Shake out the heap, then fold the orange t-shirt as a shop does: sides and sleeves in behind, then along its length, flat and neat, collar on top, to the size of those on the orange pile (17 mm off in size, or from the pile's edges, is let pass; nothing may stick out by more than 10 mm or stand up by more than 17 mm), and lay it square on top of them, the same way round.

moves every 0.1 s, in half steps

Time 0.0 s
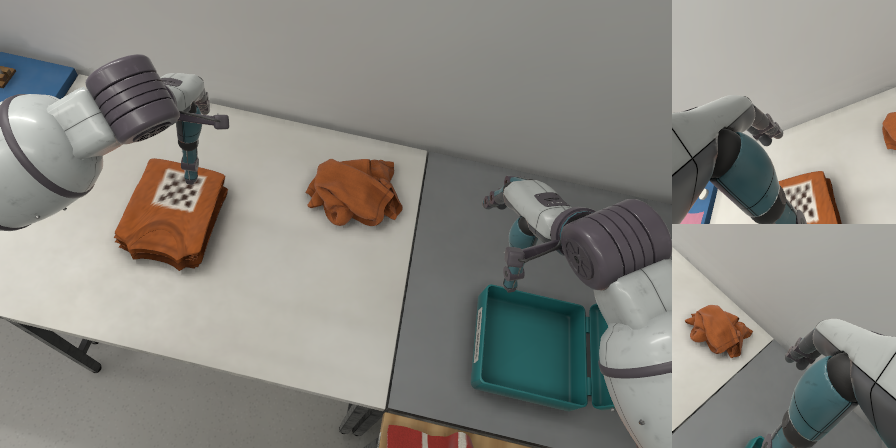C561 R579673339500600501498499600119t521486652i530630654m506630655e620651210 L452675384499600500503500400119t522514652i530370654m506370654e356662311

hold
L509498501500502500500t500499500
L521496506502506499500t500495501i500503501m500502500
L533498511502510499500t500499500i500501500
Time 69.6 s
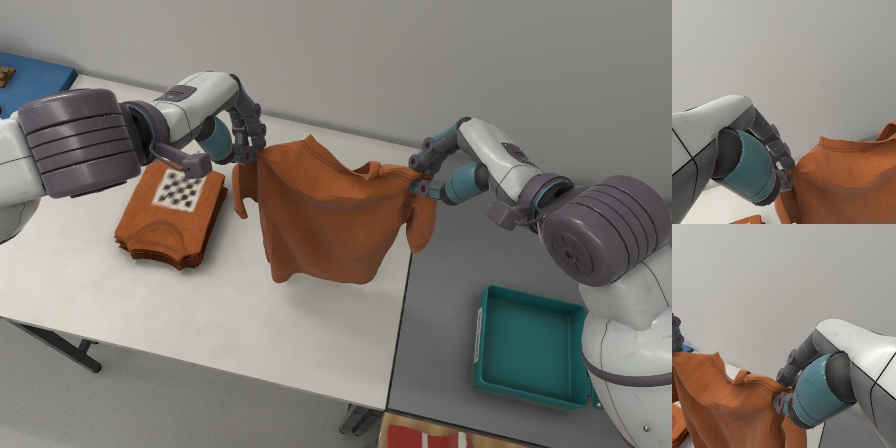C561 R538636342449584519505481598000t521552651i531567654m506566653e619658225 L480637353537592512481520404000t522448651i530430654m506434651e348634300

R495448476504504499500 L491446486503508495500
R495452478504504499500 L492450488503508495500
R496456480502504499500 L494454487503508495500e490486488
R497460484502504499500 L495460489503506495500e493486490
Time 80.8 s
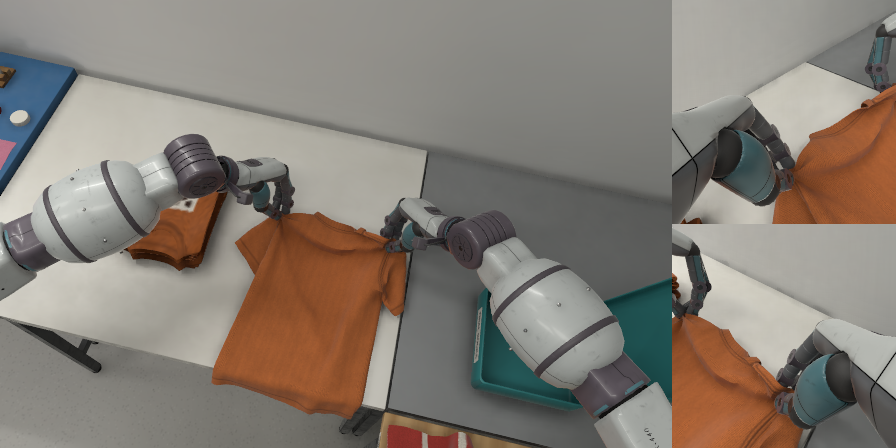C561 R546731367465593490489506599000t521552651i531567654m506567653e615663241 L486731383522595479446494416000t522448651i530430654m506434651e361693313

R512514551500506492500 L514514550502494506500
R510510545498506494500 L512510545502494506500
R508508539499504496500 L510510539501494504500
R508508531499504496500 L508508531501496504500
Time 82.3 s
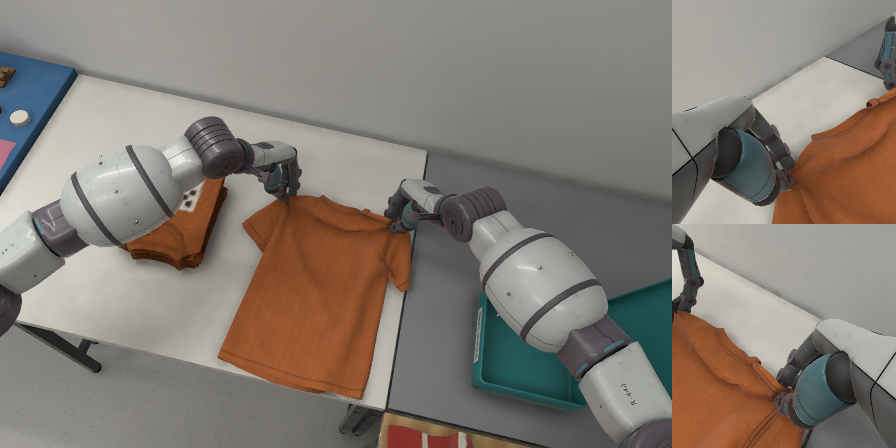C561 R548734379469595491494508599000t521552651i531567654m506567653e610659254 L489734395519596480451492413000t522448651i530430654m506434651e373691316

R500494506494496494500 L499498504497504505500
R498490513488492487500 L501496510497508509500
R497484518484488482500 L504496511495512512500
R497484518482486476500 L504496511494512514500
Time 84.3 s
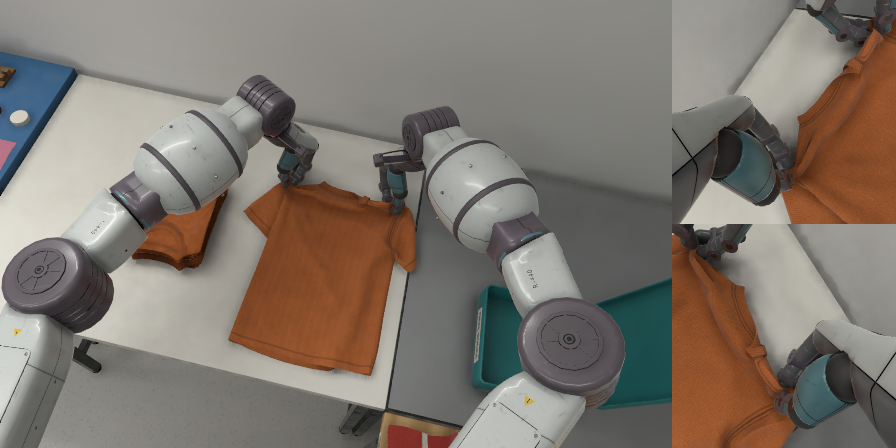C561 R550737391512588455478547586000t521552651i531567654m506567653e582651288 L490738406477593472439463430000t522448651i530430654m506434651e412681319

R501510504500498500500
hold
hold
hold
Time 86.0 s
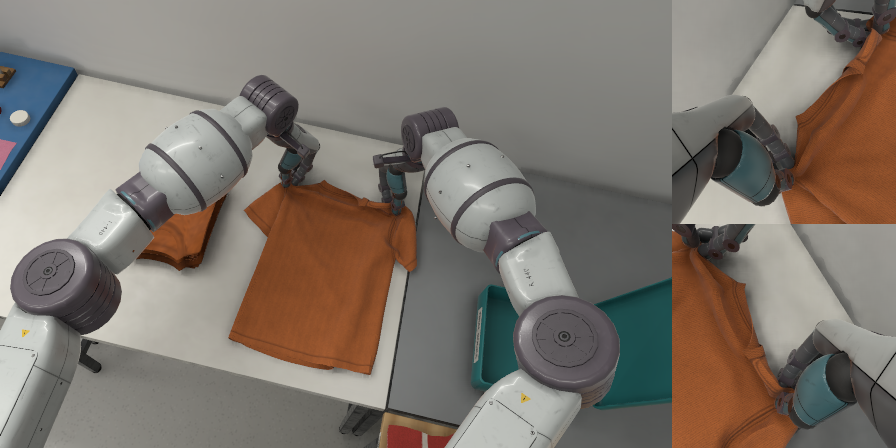C561 R550738392512588455477547585000t521552651i531568654m506567653e582652289 L490738407475593472439462430000t522449651i530430655m506434652e415681318

R499498503t501493501i499504500m500506501 L503498503t500506502i499498500m499493503
R499498503502500499500t501493502m500504501 L503498501502500499500t500507502m499494503
R499498504t501489502i500507500m500508501 L503498501t500512502i500494500m500492502
R499496504503500501500t500494502i500504501m500503501 L501498502t500506501i500497501m500498501
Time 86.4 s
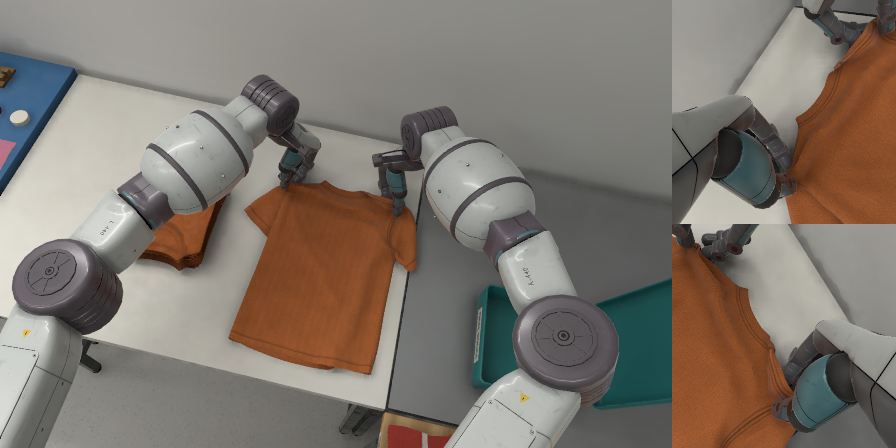C561 R550738393512589456477546586007t521545653i530572654m506572654e582651289 L490738407476593472439463430008t522456653i529428654m506427655e415681318

R497498505t500494500i500505500m500505500 L503496503t500505500i500496500m500496500
R499498504t500498500i500501500m500501500 L503496503t500501500i500499500m500499500
R499496504503500501500t500496500i500504500m500504500 L503496503501500497500t500504500i500496500m500496500
R502494506504500501500t500499500i500501500m500501500 L500496506t500501500i500499500m500499500
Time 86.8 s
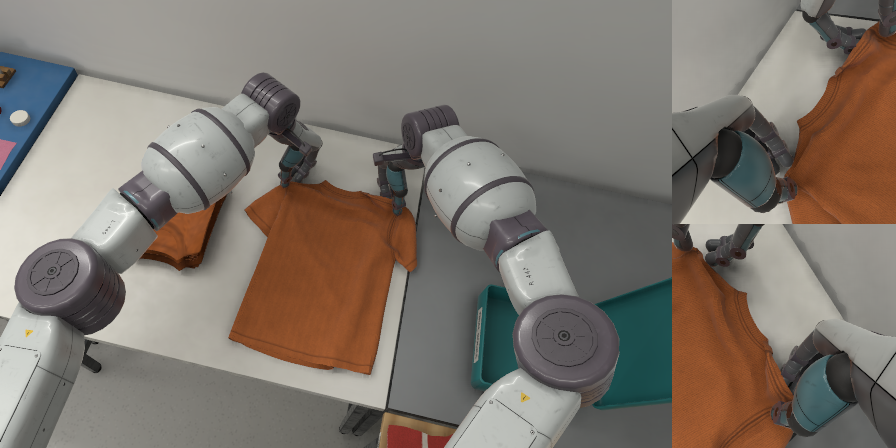C561 R550737394511590457477544587018t521539653i530577655m506577654e582651289 L491737408477593473439464430018t521461653i530423655m506423655e416680318

R503486510506500500500t500496500i500504500m500505500 L500488506503500497500t500504500i500496500m500496500
R504478511507498502500t500499500i500501500m500501500 L502480508505502496500t500501500i500499500m500499500
R505466515512494505500t500496500i500504500m500504500 L499470509507502496500t500504500i500496500m500496500
R505460517514494504500t500498500i500501500m500501500 L500462508506504494500t500501500i500499500m500499500e482480503
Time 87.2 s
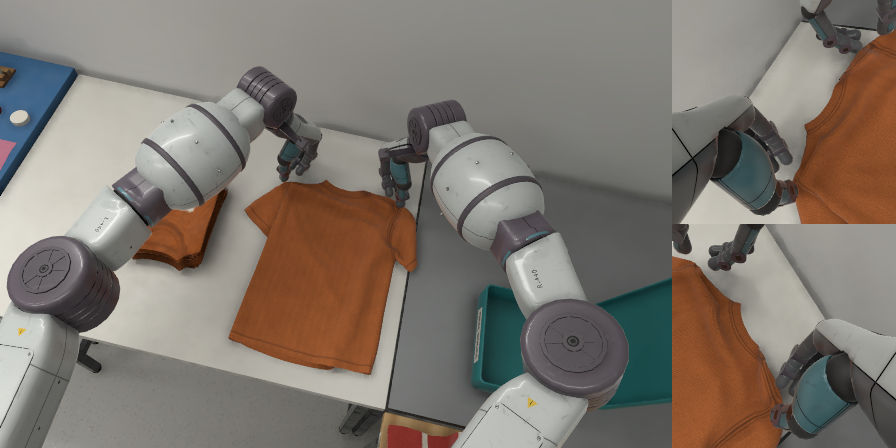C561 R550731397511593464473537589024t521536653i530580654m506580654e583650287 L491732410479595477437469429023t521464653i530420655m506420655e414679318

R506460513514494504500t500495500i500505500m500505500 L500456508508504493500t500504500i500496500m500496500
R506466506512492505500t500499500i500501500m500501500 L497456505508504493500t500501500i500499500m500499500
R504470501509490503500t500496500i500504500m500504500 L491456492506506492500t500504500i500496500m500496500
R503476497509490503500t501499500i500501500m500501500 L485454478506510492500t500501500i500499500m500499500
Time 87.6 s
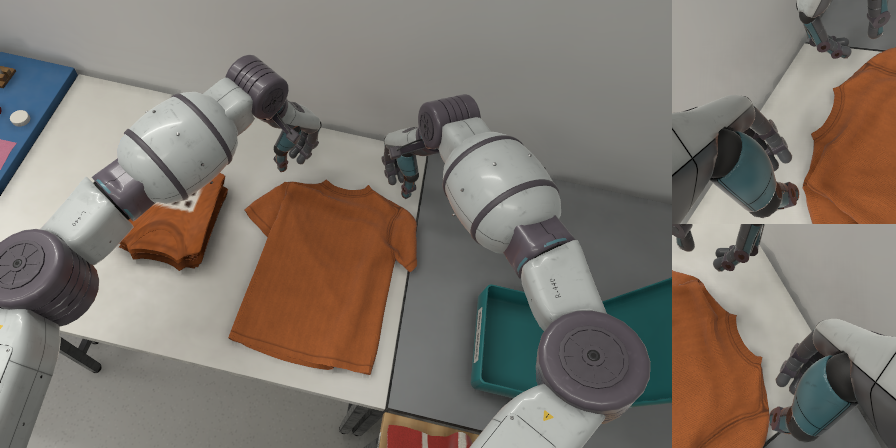C561 R551724399510596473467529590030t521533653i530583654m506584654e586649283 L491723410483597483432476430029t521467653i530417655m506417655e407675319

R508480493508490504500t501496500i500504500m500504500 L469450461508514491500t500504500i500496500m500496500
R511480488508490504500 L460446445508516491500t500501500i500499500m500499500e389490499
R512480486508488504500t500497500 L452444433505518490500t500505500i500496500m500496500e382488493
R514480483506486505500 L447446422503520491500t500501500i500499500m500499500
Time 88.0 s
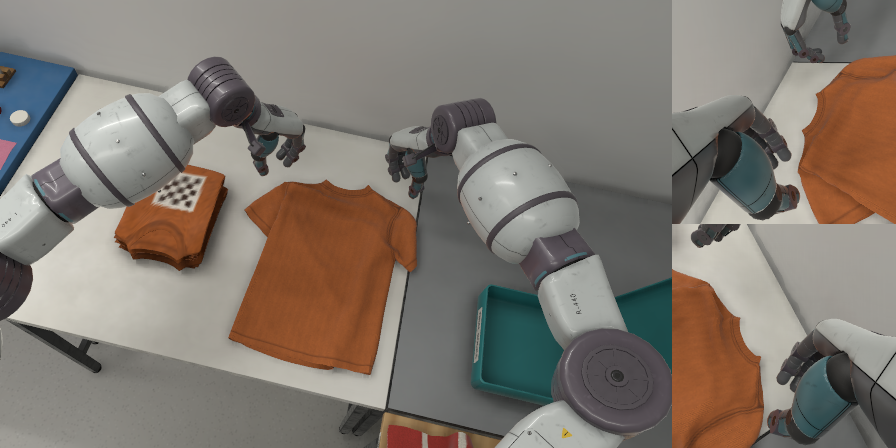C561 R554720396510597479458523588037t522530653i530586654m506587654e591649278 L482711398488599492423485438036t521470653i530414655m506414655e384673319

R517482480506486506500t500499500i500501500m500501500 L445454417502522493500t500503500i500497500m500497500
R519482481506486506500 L447460416502524493500
R521484479506486505500 L450470419500522494500e411508475
R520484477506484505500t500499500 L455480424498520494500e421508474
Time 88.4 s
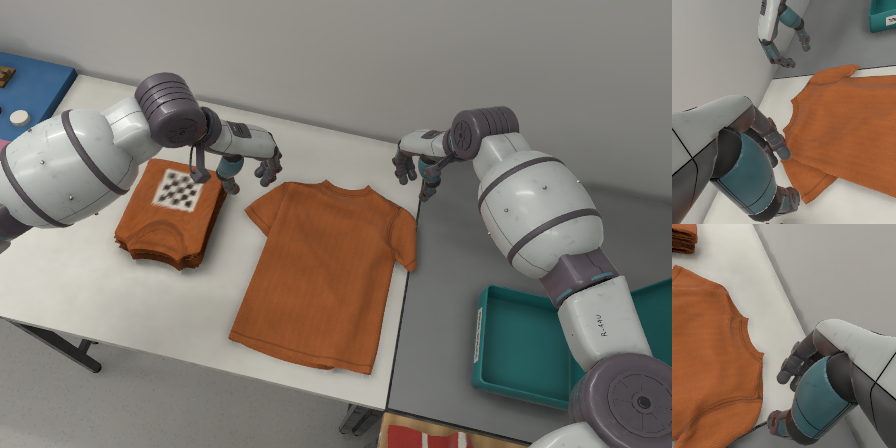C561 R558716392508599485448517584038t521529653i530587655m506587654e597651272 L471703380492600497413491451039t521471653i530412655m506412655e362674314

R523484474506484505500 L460492426499520496500e434512477
R523486474504484505500 L465502429499520496500e441518479
R524484476504484505500 L467504428499520496500e445520477
R525488473504484505500 L467506427497520497500e446520475
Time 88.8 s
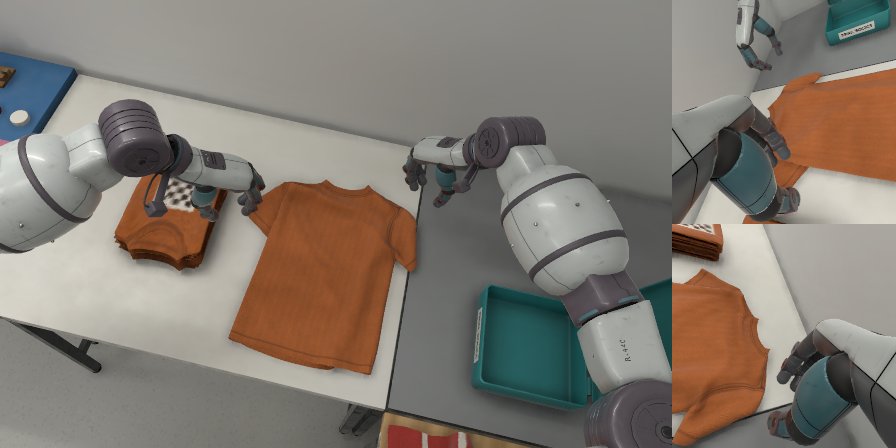C561 R563713387507599490438512577039t521529653i530587655m506587654e602654265 L464703365494600499406494465039t521472653i530412655m506412655e347678309

R523484474504482505500 L466504425497520497500e448518474
R525488473504484505500i500501500 L465508423497522497500e447520472
R523488474504484505500 L466510425497522499500
R523488474503484503500 L468508424497520499500
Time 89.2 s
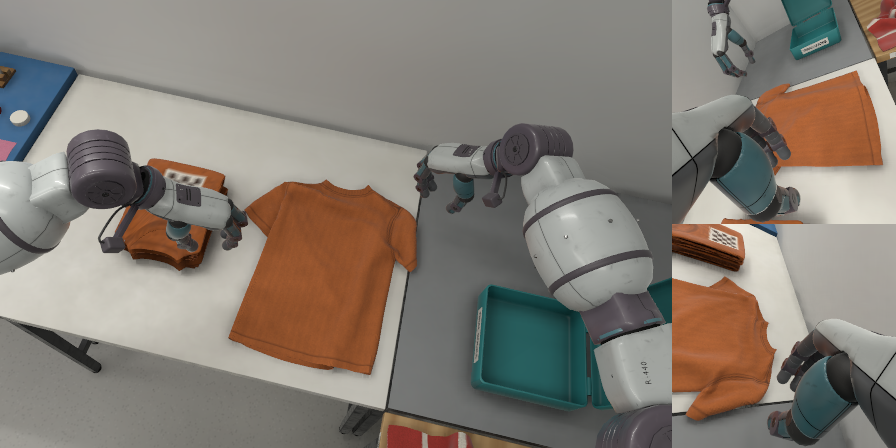C561 R568709381504600495428506569039t521529653i530588655m506587654e607656259 L457705348496600500402496480040t521472653i530412655m506412655e336681303

R522490476503486503500 L471510425497520497500
R522490476501486504500 L470510430497520497500
R521490479501486504500 L473508433497518499500e462510472
R519492480503488503500 L474510437497516499500
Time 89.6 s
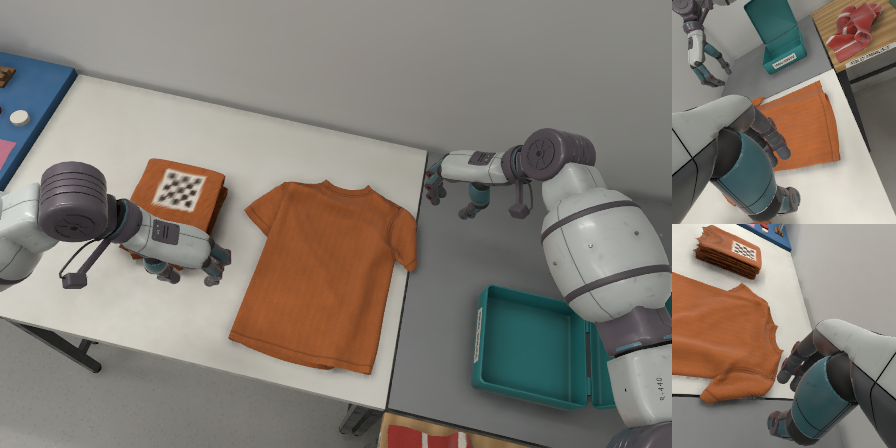C561 R572707376502600498421503561039t521529653i530588655m506587654e609658254 L451706333499600501400499494040t521472653i530412655m506412655e327685296

R517492482503490503500 L478508442499516498500
R514494483501490504500t500499500m500501500 L480508448497514499500
R513494488501492502500 L481506458497512499500
R512494490503494501500 L485504465497510499500
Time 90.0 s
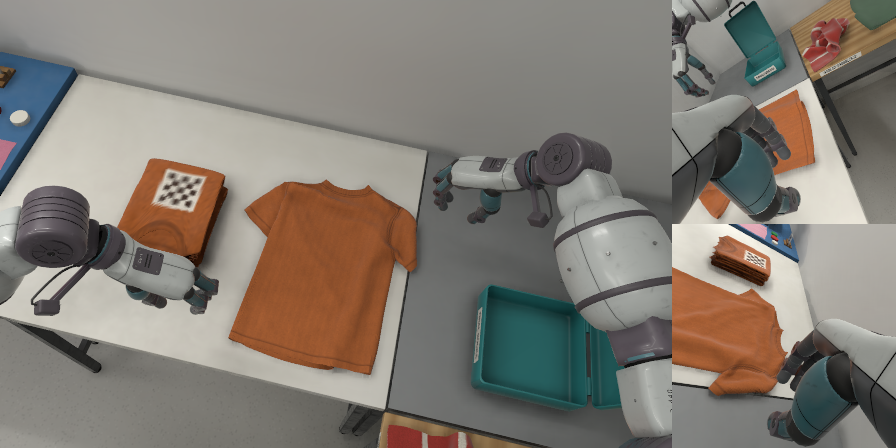C561 R576706373500600500417500556040t521528653i530588655m506588654e611659251 L446708322500600501400500504040t521472653i530412655m506412655e321688291

L492502480498506501500
R501498497500498500500
hold
hold
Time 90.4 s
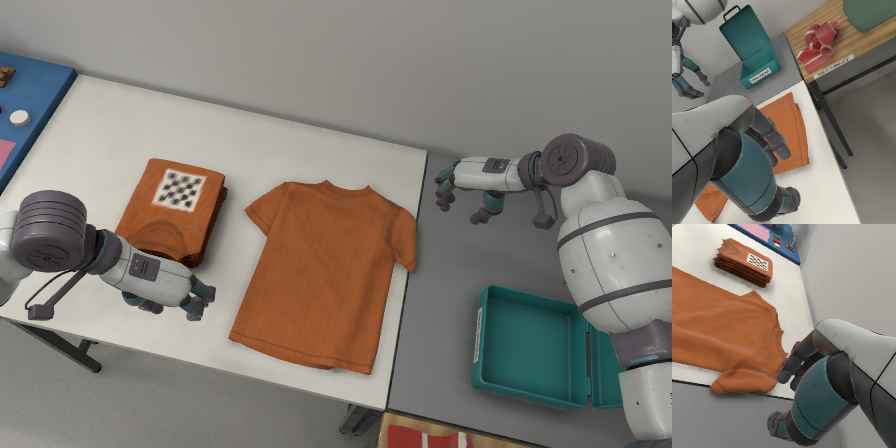C561 R576705372500600500416500554040t521528653i530588655m506588654e611659250 L446708320500600500400500505040t521472653i530412655m506412655e320688290

R496506501498498501500 L520504498i500501500e512496511
R492510500501496502500 L540506494500502500500t500499500m500501500e526496523
R489514499501494502500t500501500i500499500m500499500 L555508494e539498532
R489516499501492502500 L563508493500504500500i500502500m500502500e547502536
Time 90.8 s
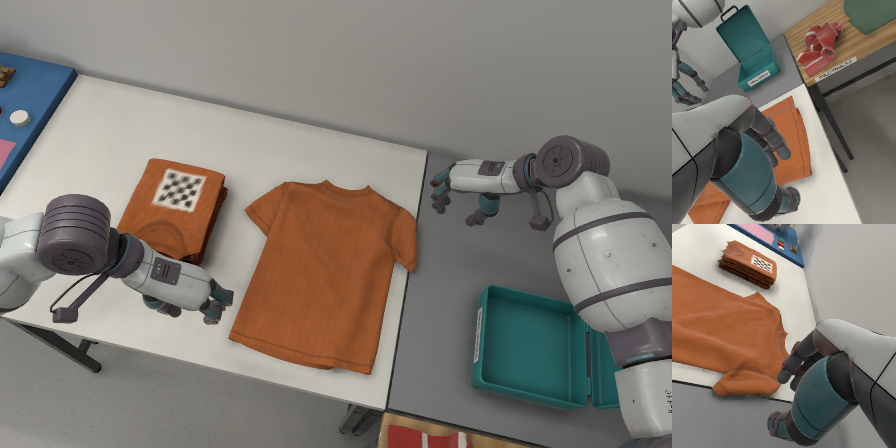C561 R574708372499600500414499551040t521528653i530588655m506588654e611660251 L455709319499600500400499506038t521471653i530413655m506413655e325688295

R485516500501492502500t500503500i500498500 L568506491t501497500e554500538
R484518501501492502500t500501500i500499500m500499500 L573508492500504500500t500499500m500502500e558502538
R483518499501490502500t500502500i500499500 L579510490t500498500i500501500e567502540
R485520498501490502500t500506499i500496499m500498499 L582512489501504497500t500495499i500504499m500503499e568502537
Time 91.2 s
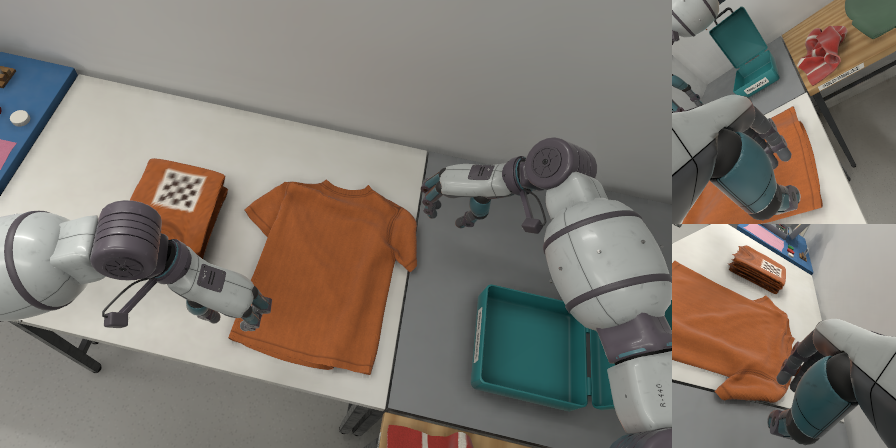C561 R571711372498600501411498546037t521530653i530586655m506587654e610661253 L469711318499600499400499509035t521469653i530414655m506415655e338688304

R485522498501492502500t500501500i499500500m499500500 L584512488501504497500t500499500i500501500m500501500e568502536
R483522499501492502500t500503500i500498500m500499500 L582512489501504497500t500497499i500502499m500502499e573502534
R484522501501490502500t500498501i500501501m500500501 L582512489502504499500t500501500i500499500m500501500e575502531
R484520501501490502500t500501500 L582512489500504500500t500499500i500501500e572502528
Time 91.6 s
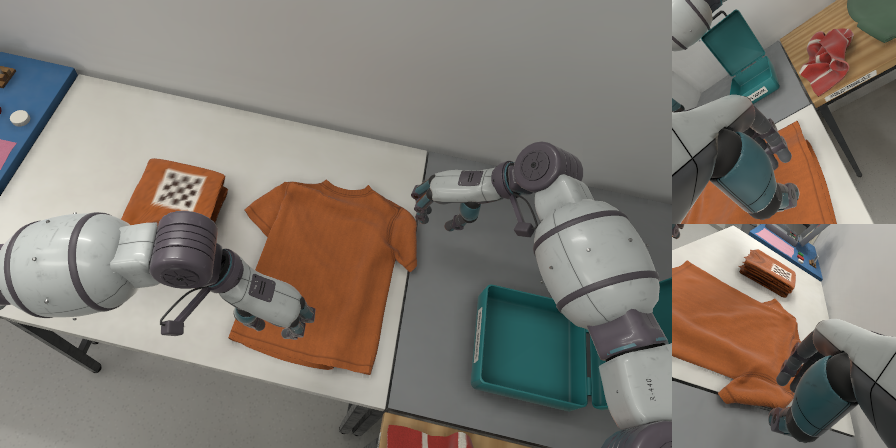C561 R567716372497600501408497539033t521532653i530585655m506586655e610662255 L490714315499600500401499513030t521466653i530417654m506417654e354688311

R483520499501492502500t500499500i500499500m500498500 L579514490499504498500t500496500i500502500m500501500e570504524
R485522498501492502500i500499500 L574514489t500500501i500501501
R487520500501492502500m500499500 L568514489501504497500t500499500
R488518502503494501500m500499500 L562516489t500502500
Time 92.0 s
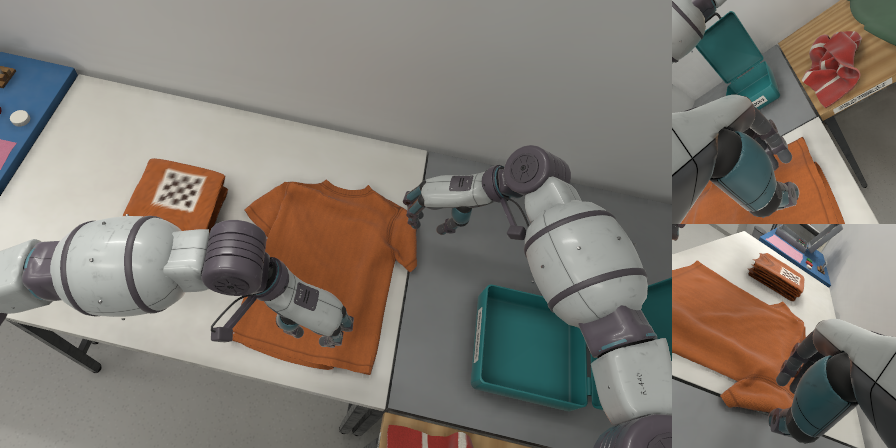C561 R564721372495600501406495533032t521532653i530584655m506585654e609664256 L505717313500600500401500515027t521465653i530417655m506417654e370689316

R490520501501494502500 L558520490502502499500t500501500
R491522499501494502500 L554524492502502499500i500501499
R492522500501496502500 L553528490500504500500e548508506
R494522500501496502500 L553532490499504498500e547510504
